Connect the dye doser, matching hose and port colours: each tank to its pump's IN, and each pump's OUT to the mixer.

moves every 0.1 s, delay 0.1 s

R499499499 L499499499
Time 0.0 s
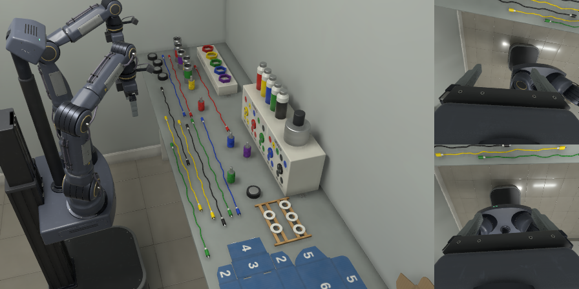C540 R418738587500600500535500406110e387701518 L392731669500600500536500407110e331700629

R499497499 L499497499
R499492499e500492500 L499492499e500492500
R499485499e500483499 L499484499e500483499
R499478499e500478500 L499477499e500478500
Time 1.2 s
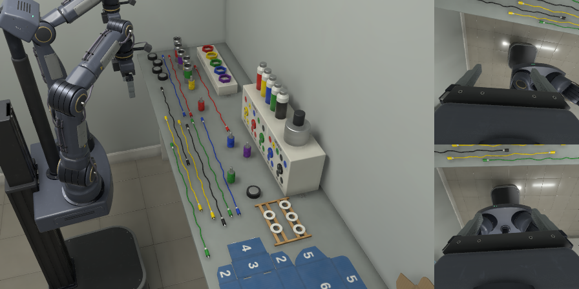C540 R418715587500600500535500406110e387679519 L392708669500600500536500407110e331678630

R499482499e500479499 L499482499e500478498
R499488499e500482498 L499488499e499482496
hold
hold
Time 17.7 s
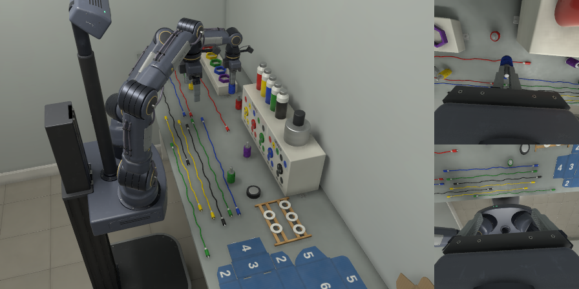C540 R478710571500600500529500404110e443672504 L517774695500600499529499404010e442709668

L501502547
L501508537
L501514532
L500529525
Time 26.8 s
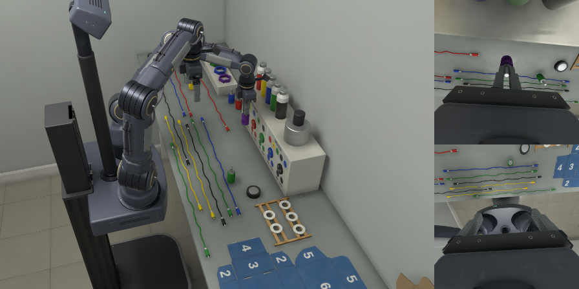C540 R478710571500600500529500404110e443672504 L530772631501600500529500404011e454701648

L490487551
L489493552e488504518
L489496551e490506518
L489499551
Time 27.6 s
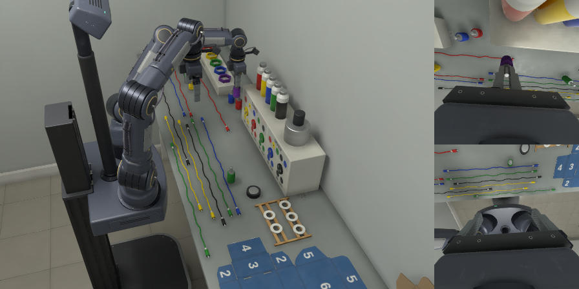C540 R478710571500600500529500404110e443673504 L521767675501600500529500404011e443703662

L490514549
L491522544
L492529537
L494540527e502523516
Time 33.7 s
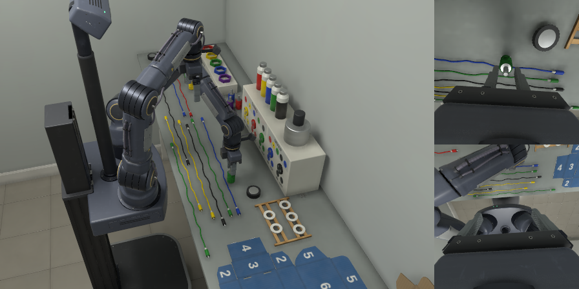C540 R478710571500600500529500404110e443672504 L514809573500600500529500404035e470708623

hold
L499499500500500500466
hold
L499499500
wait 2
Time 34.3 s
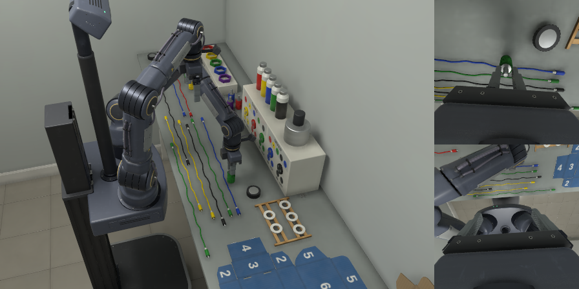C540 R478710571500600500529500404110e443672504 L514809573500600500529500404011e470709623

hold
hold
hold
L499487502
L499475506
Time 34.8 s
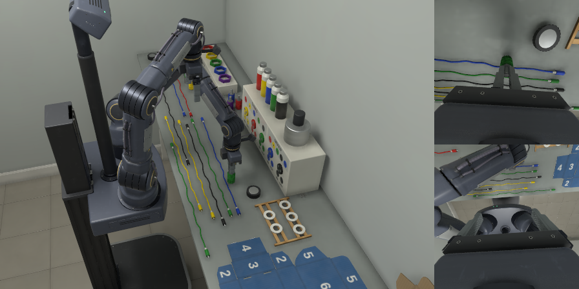C540 R478710571500600500529500404110e443672504 L514808573500600500529500404010e470709623

L498469519
L497469534
L497473545
L496478550
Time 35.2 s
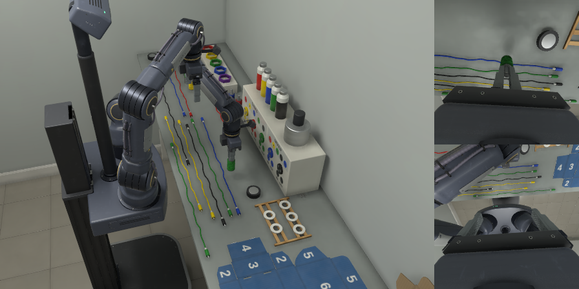C540 R478710571500600500529500404110e443672504 L514795586501600500529500404010e461700632

L496484551e478492532
L497487553
L497490553
L497490553
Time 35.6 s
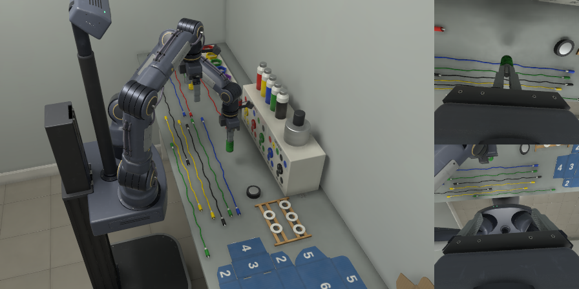C540 R478710571500600500529500404110e443672504 L513789608500600500529500404010e452697645

L496491553
L496492553
L497493553
L497494554e484503520
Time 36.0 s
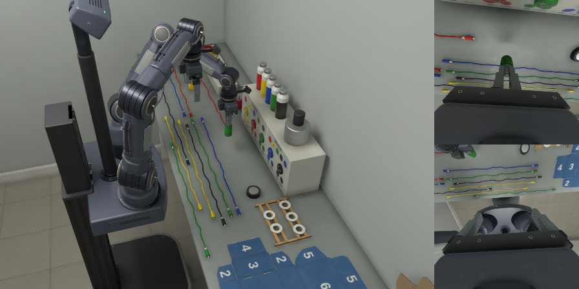C540 R478710571500600500529500404110e443672504 L511786628500600500529500404010e445696651

L497495553
L497495553
L497495553
L496496553
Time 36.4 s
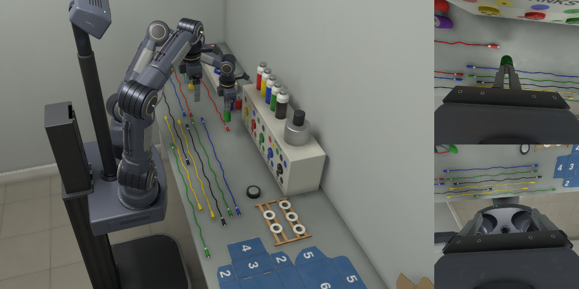C540 R478710571500600500529500404110e443672504 L510784651500600500529500404010e438697659

L496497554
L497497552
L497497553
L497498553e499516516
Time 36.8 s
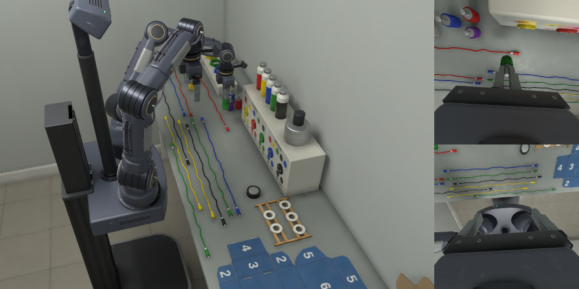C540 R478710571500600500529500404110e443672504 L509783674500600500529500404010e435699664

L497500552
L497501552
L497503552
L497506552
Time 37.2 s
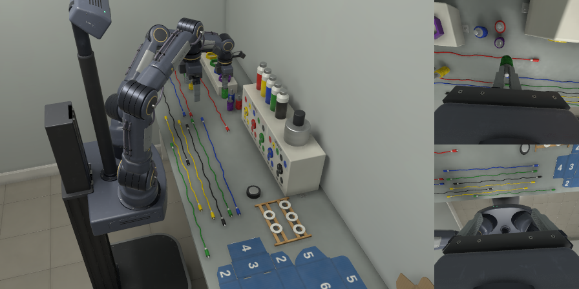C540 R478710571500600500529500404110e443672504 L508783697500600500529500404010e435707671

L497512550
L497520544
L498532528
L499542513
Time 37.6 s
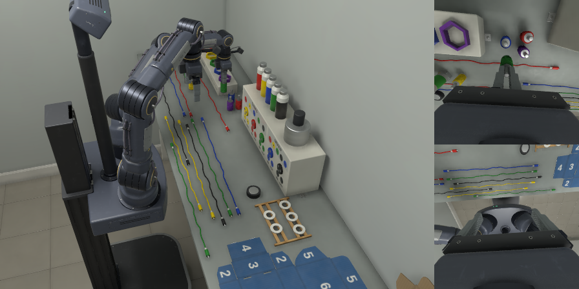C540 R478710571500600500529500404110e443672504 L507791718500600499529499404010e440719676

L499539502
L499530498
L499521498
L500514499
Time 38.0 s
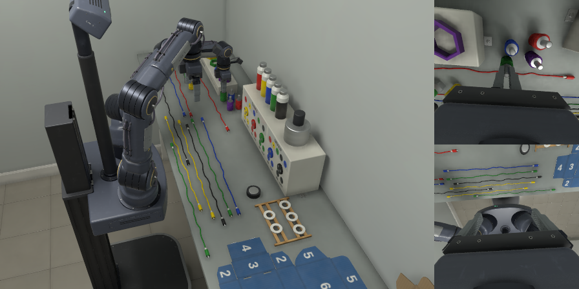C540 R478710571500600500529500404110e443672504 L506806719500600500529500404010e442727679

hold
L499501498
hold
hold
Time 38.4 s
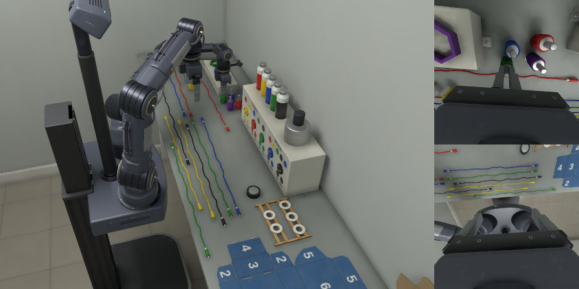C540 R478710571500600500529500404110e443672504 L506809720500600500529500404010e442728679

L499500498500500500516
hold
hold
L500499499
R500501498500501500460 L500496499
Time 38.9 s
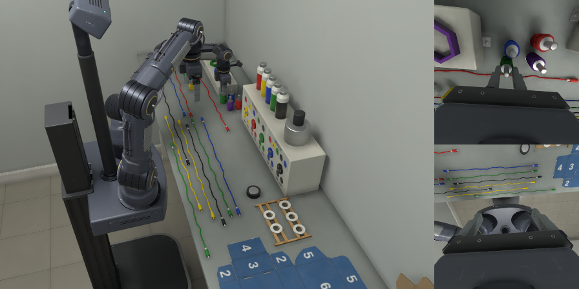C540 R478710571500600500529500404110e443672504 L506809719500600500529500404026e442728679

R506509496500504499460 L499485499e498498501
R514518494500508497460 L499474498500499500497
R522528491500513495500 L497473496501493498500
R527536490500517495500 L495478492503487497500
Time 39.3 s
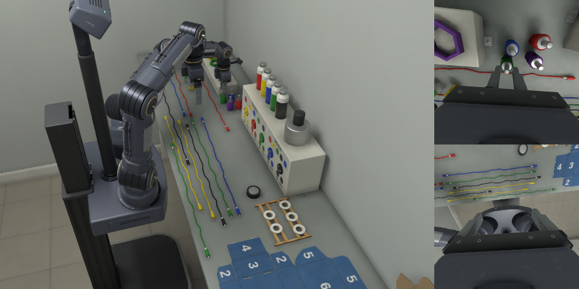C540 R481713571502600500524499403110e443673503 L506804720500600500529500404026e441727679

R529539489500518494460 L489489487504483496500
R530540489499518494460 L485497482504482496500
R529540488499518494460 L482502480505482496500
R529540488500518494460 L482503481505482497500
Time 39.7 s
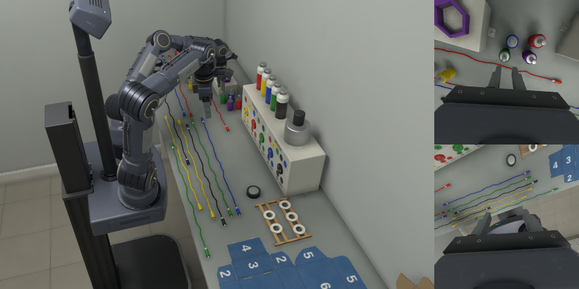C540 R494730567509600497498498400069e444673503 L502799715505600506550503414023e434714677

R528541487500518494468 L482504480505482497500
R526541486499518494500 L482504479505482497500
R523540485498518494500 L482504479505482497500
R521540483498518494500 L481505480505481497500
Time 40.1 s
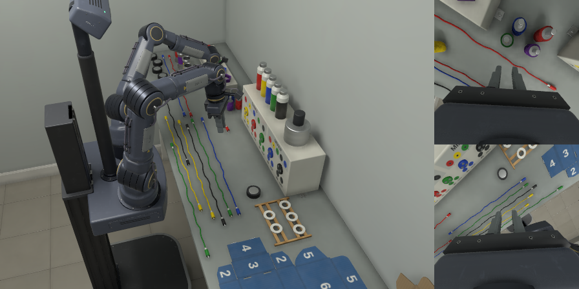C540 R506748562516598493471498404023e447673507 L495801706507599515571506430023e428704671

R518540482498518494500 L482505480505481497500
R516541481498518495500 L482505480506482497500
R513541480497518495500 L482505480506482497500
R510540479497518495500e511504529 L481505480505482497500e502489487
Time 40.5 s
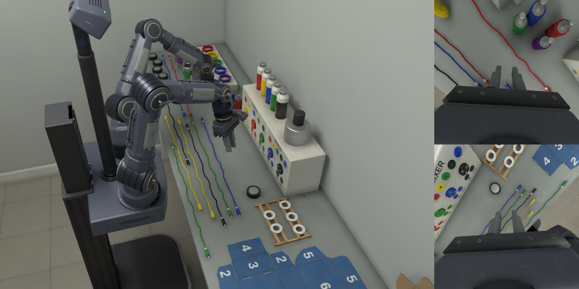C540 R515768554521596483444498417023e453674518 L487804697505596527589507455023e428694662

R508540477497518495500 L481505481505481497500e503491488
R506539477496518496500 L481506481505481497500
R504540476496518496500 L481506480505482497500
R503539476496518496500 L481506480506482498500
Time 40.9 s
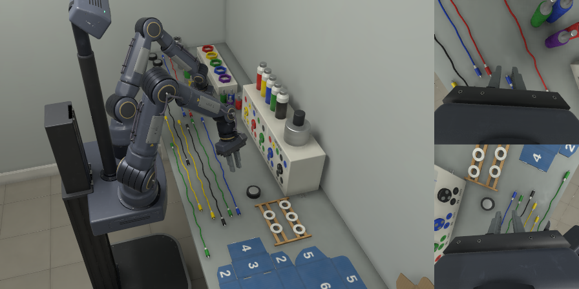C540 R519785545520594472423497436023e459678532 L479807689501594535598506481023e430691657

R502540475495518496500 L481507480506481498500
R502539477496517496500 L482508481505481498500
R501539478496517497500 L482509482505482497500
R501537481496516497500 L484510484506484498500
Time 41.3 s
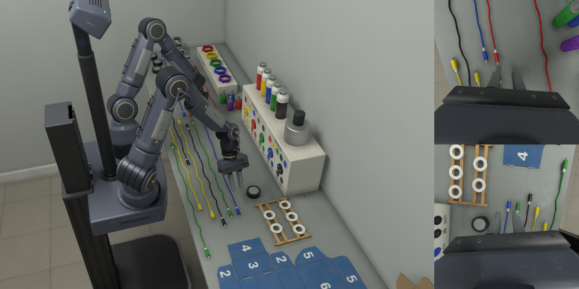C540 R520803535517591461409499458023e468687547 L471810681494591542600503509023e435690651

R501529487497513497500 L489510490505487499500
R500520493498509498500 L494508495503491499500
R499509497 L497504498501495499500
R499502498500501500500
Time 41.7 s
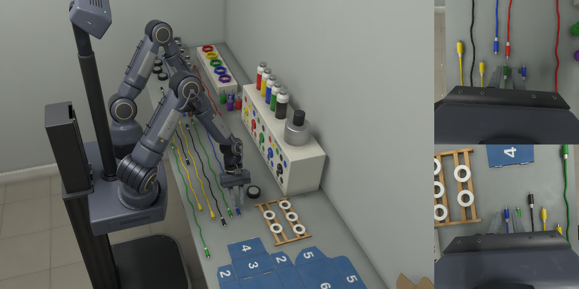C540 R521813530513588455404500474023e473694554 L468814678489588545597500524023e440691649

R499499499
L500499499
hold
hold
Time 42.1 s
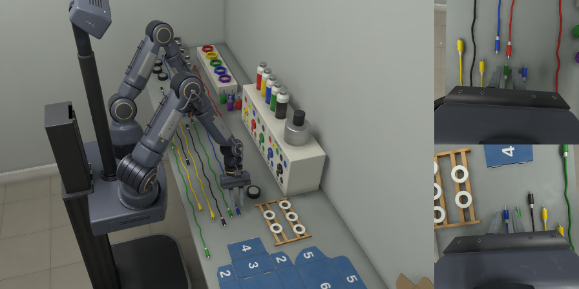C540 R521814530512588455403500474023e474695555 L468814678488588545597500526023e441692649

R499499499
L500499498
hold
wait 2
R500510499
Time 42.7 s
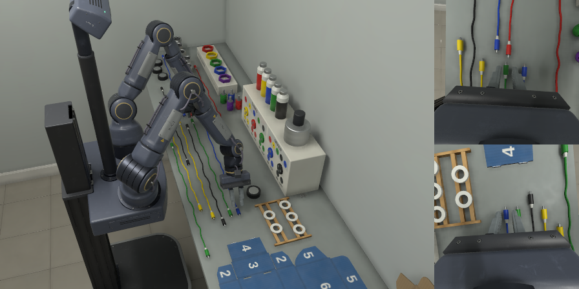C540 R520814530512588455403500474023e474694555 L468814677488588545597500526023e441692649

R501520499
R501523499
R500517500
R499509499
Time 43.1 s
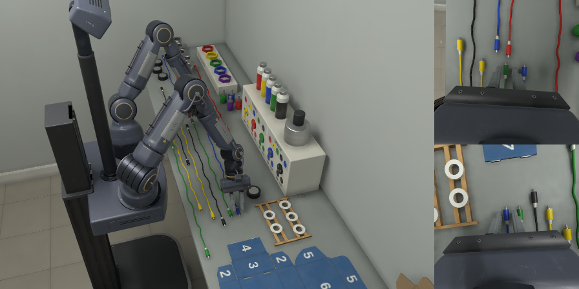C540 R521821530512588454403500474023e478701559 L468814677488588545597500526023e441692649

R499503499
hold
R499500499500500500477
hold
hold
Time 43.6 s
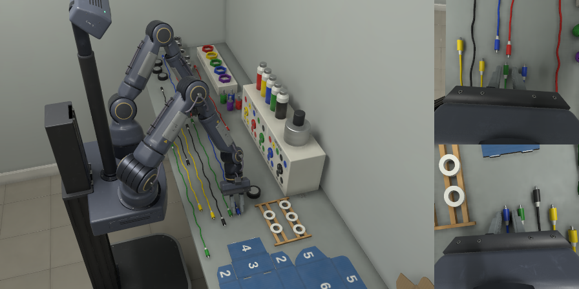C540 R521823530512588455403500474023e478702559 L468814677488588545597500526023e441692649

hold
hold
hold
hold
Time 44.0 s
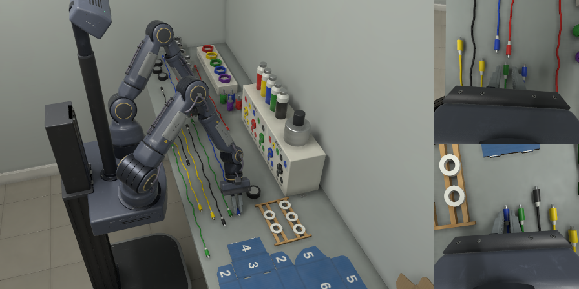C540 R521823530512588454403500474012e478702559 L468814677488588545597500526023e441692649

hold
R499490505500496500500
R498481511500491500500
R496476521500487500500
R494477530500484500500
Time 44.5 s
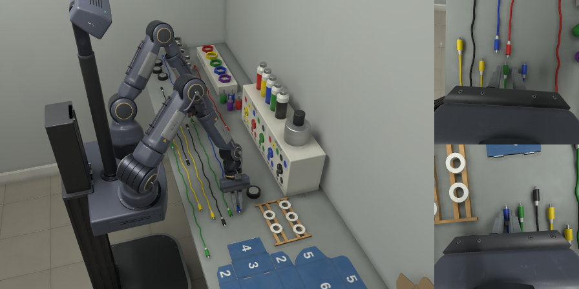C540 R520818533516588456406500466012e472696559 L468814677488588545597500526023e441692649

R493480537500483500500e476486501
R492484541500482500500e478489503
R491489544500482500500e480493506
R490492545500482500500e482497508
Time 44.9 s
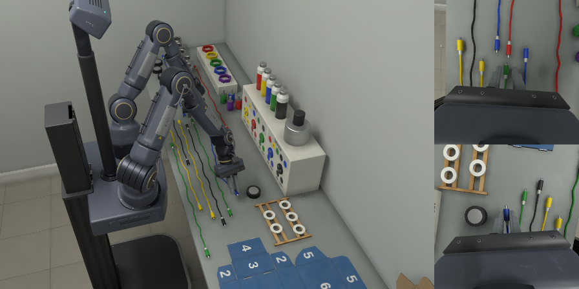C540 R517810550527588461418500443012e462691560 L468814677488588545597500526023e441691649

R490494548500482500500
R490495548501482500500
R491497546501482500500
R492498544500482500500
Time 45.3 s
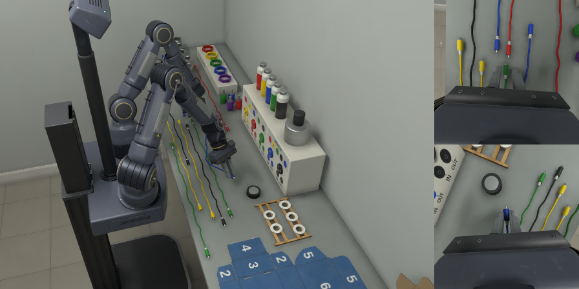C540 R514808568535588468433500426012e456691563 L468814677488588545597500526023e441692649

R494498542500482500500
R498499538501482500500
R503499533501482500500
R506500526500482500500
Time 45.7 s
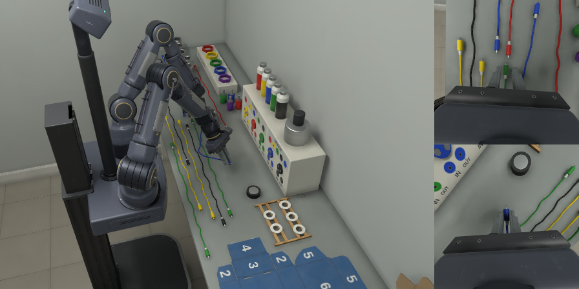C540 R511807586542588479456500410012e453693567 L468814677488588545597500526023e441692649

R511501519500482501500
R516502514500482501500
R523503504500482501500
R528503497500482501500
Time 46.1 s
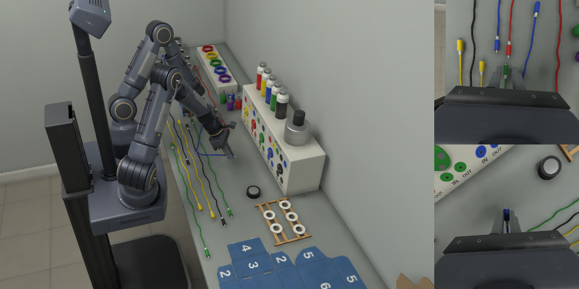C540 R516808596545589490480499402012e457694567 L468814677488588545597500526023e441692649

R535504488500482501500
R540505481500482500500
R541506478502483499500
R540505479502483499500
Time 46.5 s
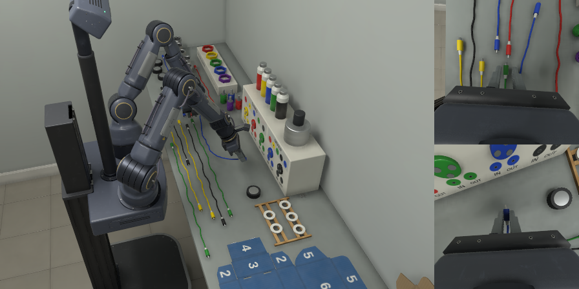C540 R530810592545589502507498400012e469695560 L468814677488588545597500526023e441692649

R534504483501486499500
R526502488501491499500
R519501494501495499500
R512500499500498500500
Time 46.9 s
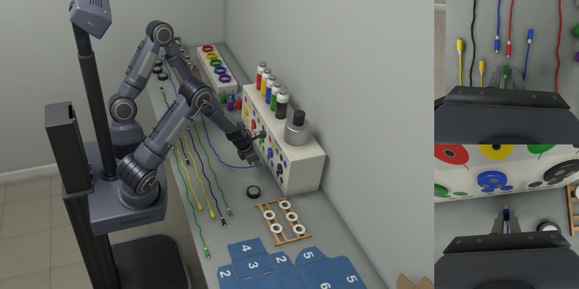C540 R546812585545588512527500404012e482697548 L468814677488588545597500526023e441691649

R506500501
R501499500500500500500
R499499499
hold
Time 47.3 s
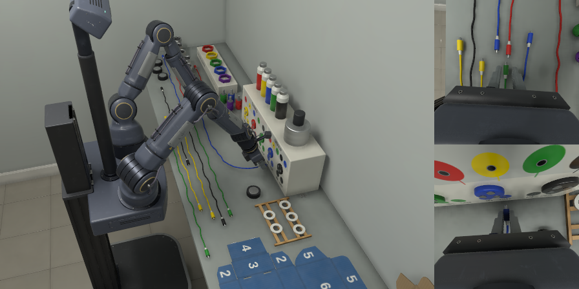C540 R549812585545588513529500404012e486699546 L468814677488588545597500526023e441691649

hold
hold
Re506502493
Re510503486
R499500499e513505481
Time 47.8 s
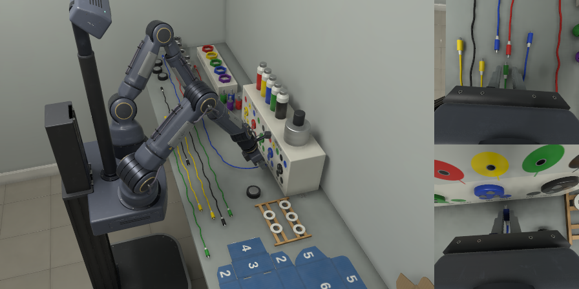C540 R549813585545588513529500404012e486699545 L468814677488588545597500526023e441691649

Re515506479
R499499499e515507478
Re516509477
Re516511476
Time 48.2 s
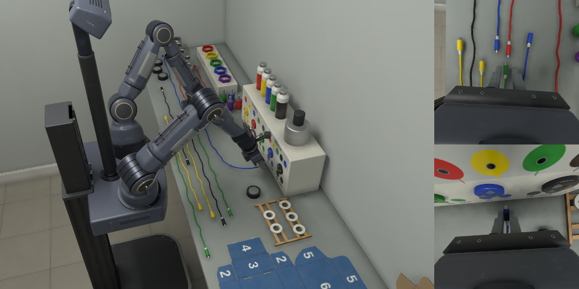C540 R549813585545588513529500404012e492701536 L468814677488588545597500526023e441691649

Re517513475
Re513512480
R500499499
R499499500
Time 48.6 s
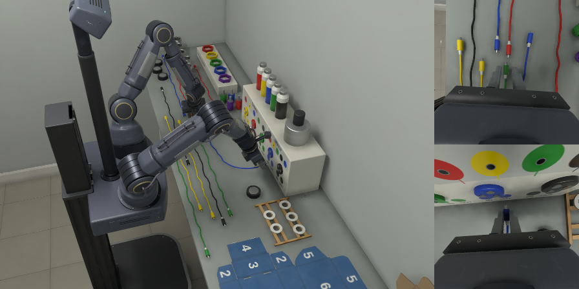C540 R549813585545588513528500404012e498706526 L468814677488588545597500526023e440692649

hold
hold
R502498501 L499511500500498500500
R505497502 L499521500500497500500
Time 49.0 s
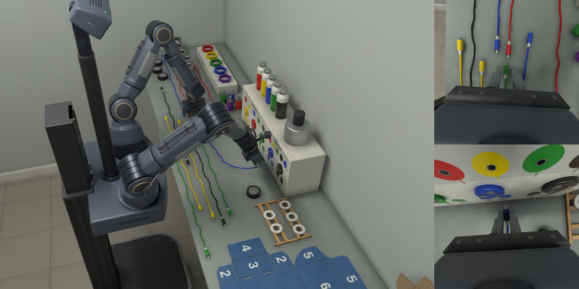C540 R549812585545588513529500404012e498706527 L468815677488588545597500526023e442693650

R506498502 L499522500500497500500
R506499502 L498517500500499500477
R508499502 L499510499
R510499502500500499500 L499503499500500500500
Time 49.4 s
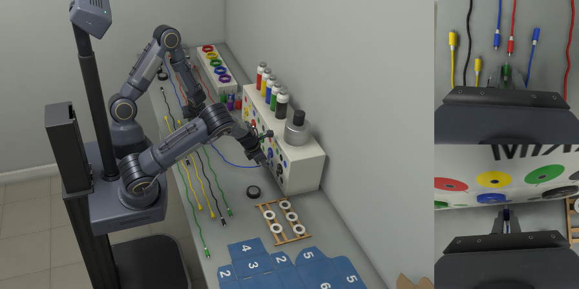C540 R552812587545588513529500404012e499707527 L468823678486588545596500529023e448697650

R511499502
R512498504501499498500
R515498505502500497500
R518498506502500496500
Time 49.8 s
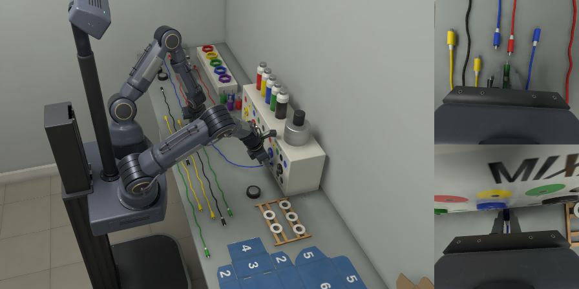C540 R554812587544589513529499404012e501709527 L468823677487588545596500529012e449698650

R518498505
R516498505
R506497502501499497500
R497497499501499499500
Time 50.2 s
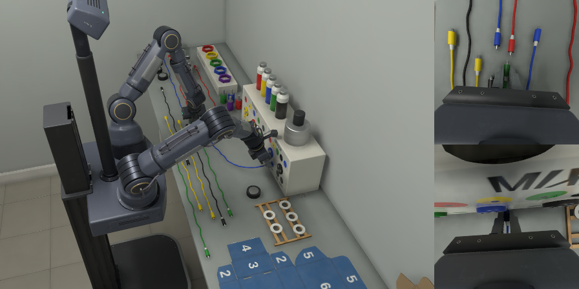C540 R555812587544589513528500404012e501711527 L467823677487588545596500529012e449698650

R494497499
hold
R495497500500500500500
hold
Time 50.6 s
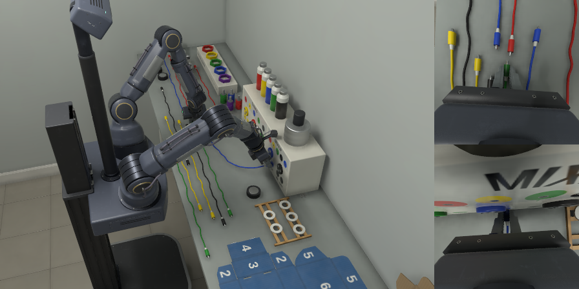C540 R556812587545588514529500404012e501709527 L468823677486588545596500529012e448698650

hold
R497497499499500503500
R499498500499500505500
R503498501
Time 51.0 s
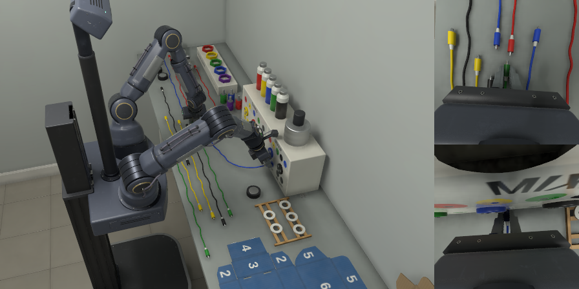C540 R556812587542590513529500404012e501710526 L468823677486588545596500529012e448698650

R506498502500500499500
R511498503501500497500
R515498504501500496500
R516498504
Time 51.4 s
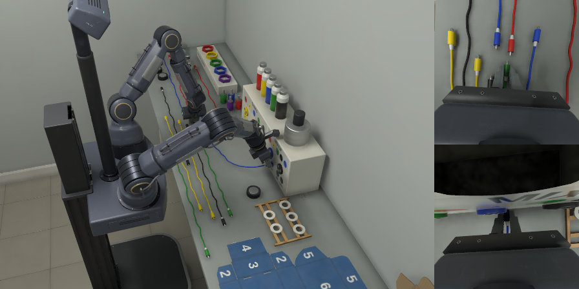C540 R556812587541591512529500404012e502711526 L468823677487588545596500529012e448698650

hold
hold
hold
hold
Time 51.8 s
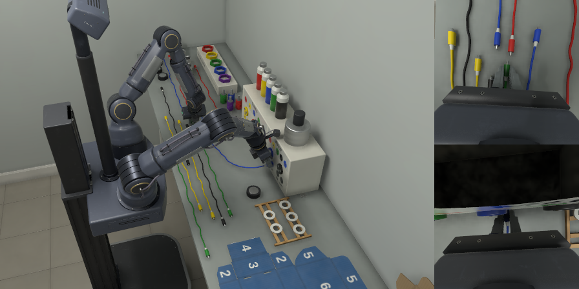C540 R556812587540591511529499404012e502712527 L467823677487588545596500529012e449698650

R513498503502500496500
R505498501502500498500
R497498499501500499500
R495498498e499497497
R495498499500500500500e500499497 Le500502504
